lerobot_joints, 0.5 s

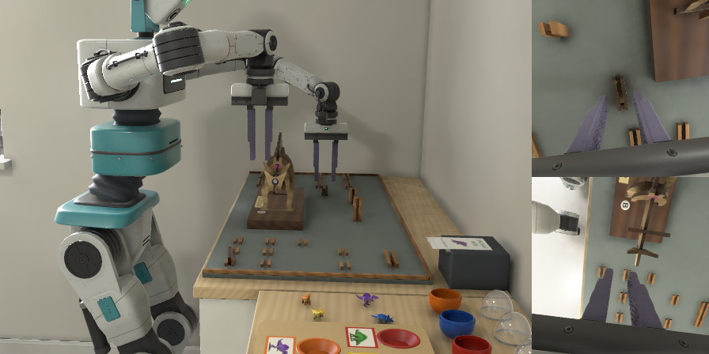R joints 106 43 -93 115 -76 92 -23, 394 -160 208, 1 1 -100, 100 7 1, 24. L joints 101 44 -118 83 -79 70 -50, 528 293 65, 0 0 -100, -100 -7 0, 40. Torso joints 361. Base. Camera 612 -1636 466, -13 97 -20, 99 14 1
{"right_j1.pos": 106.2, "right_j2.pos": 43.4, "right_j3.pos": -93.4, "right_j4.pos": 115.1, "right_j5.pos": -76.3, "right_j6.pos": 91.7, "right_j7.pos": -22.5, "right_grip.pos": 19, "left_j1.pos": 100.7, "left_j2.pos": 43.7, "left_j3.pos": -118.1, "left_j4.pos": 82.9, "left_j5.pos": -79.3, "left_j6.pos": 70.4, "left_j7.pos": -50.3, "left_grip.pos": 31, "t1.pos": 361.1, "forward.pos": 0.0, "left.pos": 0.0, "turn_left.pos": 0.0}

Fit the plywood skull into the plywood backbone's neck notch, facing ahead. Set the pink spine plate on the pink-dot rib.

{"right_j1.pos": 104.4, "right_j2.pos": 64.6, "right_j3.pos": -99.0, "right_j4.pos": 121.9, "right_j5.pos": -82.8, "right_j6.pos": 90.2, "right_j7.pos": -37.3, "right_grip.pos": 19, "left_j1.pos": 100.7, "left_j2.pos": 43.7, "left_j3.pos": -118.2, "left_j4.pos": 83.0, "left_j5.pos": -79.4, "left_j6.pos": 70.4, "left_j7.pos": -50.3, "left_grip.pos": 31, "t1.pos": 361.1, "forward.pos": 0.0, "left.pos": 0.0, "turn_left.pos": 0.0}
